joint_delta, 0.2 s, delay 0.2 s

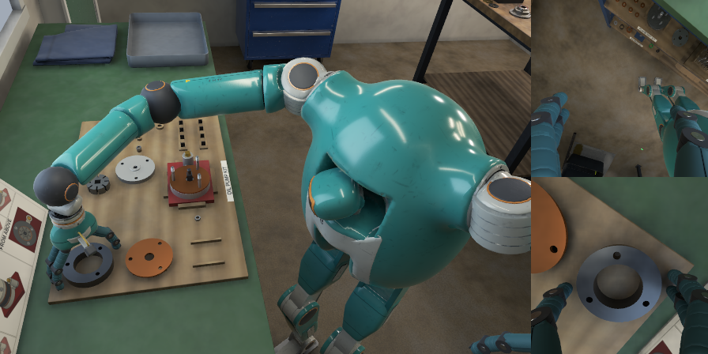R joints 74 57 -56 70 81 -89 22, 568 -322 33, 0 1 -100, 100 9 0, 122, tips 0 -70 145, 12 69 147, -12 69 147. L joints 95 128 -61 134 -57 96 -59, 233 399 265, 1 0 -100, 0 -100 0, 126, tips 0 75 145, 12 -74 147, -12 -74 147. Torso joints 471. Base. Camera 659 288 822, -51 -51 -69, -75 66 7

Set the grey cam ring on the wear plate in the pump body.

R498499500499499502499485t500507500i500490500m500492500 B500500500
